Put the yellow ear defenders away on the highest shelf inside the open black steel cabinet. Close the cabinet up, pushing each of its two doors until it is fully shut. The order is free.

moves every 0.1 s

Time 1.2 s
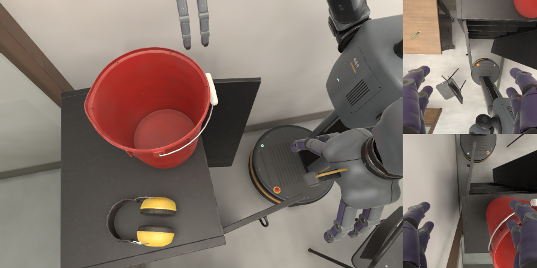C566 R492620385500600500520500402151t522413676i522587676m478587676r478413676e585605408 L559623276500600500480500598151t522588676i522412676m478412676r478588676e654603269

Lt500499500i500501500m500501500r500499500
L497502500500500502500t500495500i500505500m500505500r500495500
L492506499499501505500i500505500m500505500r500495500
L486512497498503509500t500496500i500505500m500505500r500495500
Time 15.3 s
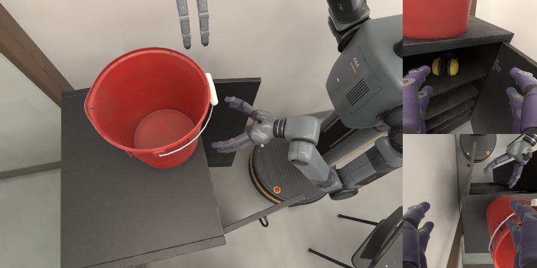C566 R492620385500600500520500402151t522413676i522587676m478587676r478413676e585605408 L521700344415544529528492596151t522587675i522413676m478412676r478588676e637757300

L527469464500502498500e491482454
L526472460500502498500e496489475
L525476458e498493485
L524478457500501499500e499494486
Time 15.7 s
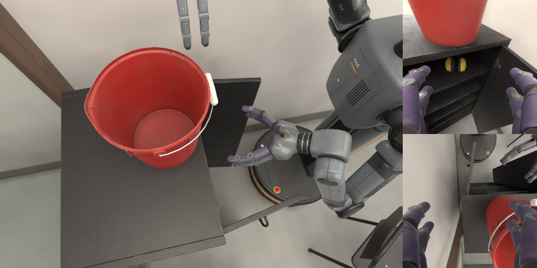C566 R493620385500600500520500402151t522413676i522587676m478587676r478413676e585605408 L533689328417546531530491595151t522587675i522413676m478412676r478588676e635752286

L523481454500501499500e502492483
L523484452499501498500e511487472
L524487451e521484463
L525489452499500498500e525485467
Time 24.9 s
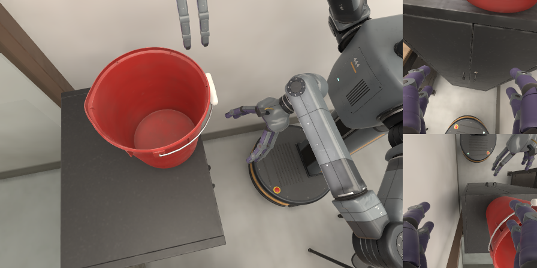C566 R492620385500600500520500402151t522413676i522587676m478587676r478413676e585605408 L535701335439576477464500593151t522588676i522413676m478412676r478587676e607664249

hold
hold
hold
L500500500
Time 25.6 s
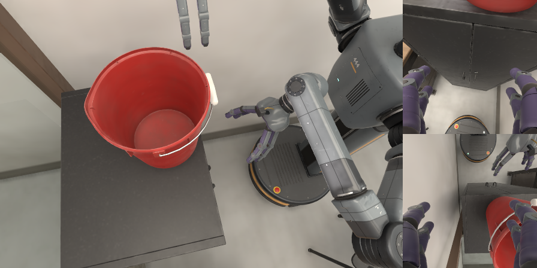C566 R492620385500600500520500402151t522413676i522587676m478587676r478413676e585605408 L535701335439576477464500593151t522588676i522413676m478412676r478587676e607664249

done
